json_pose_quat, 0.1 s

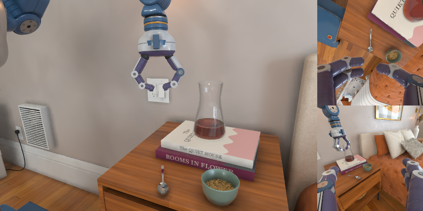R 538 -138 310, 65 74 -13, 75 -66 1, 126, tips 0 -75 146, 12 74 147, -12 74 147. L 610 219 250, 6 -13 -99, 90 43 0, 21, tips 0 20 129, 12 -18 131, -12 -18 131. Camera 844 -239 361, -44 85 -28, 89 44 -4
{"right": {"position": [0.538, -0.138, 0.310], "rotation": [0.269, -0.684, -0.313, -0.601], "gripper": 0.126, "thumb": [0.000, -0.075, 0.146], "index": [0.012, 0.074, 0.147], "middle": [-0.012, 0.074, 0.147]}, "left": {"position": [0.610, 0.219, 0.250], "rotation": [0.060, 0.531, 0.844, -0.039], "gripper": 0.021, "thumb": [0.000, 0.020, 0.129], "index": [0.012, -0.018, 0.131], "middle": [-0.012, -0.018, 0.131]}}

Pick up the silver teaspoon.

{"right": {"position": [0.539, -0.137, 0.285], "rotation": [0.269, -0.684, -0.314, -0.601]}, "left": {"position": [0.610, 0.219, 0.224]}}
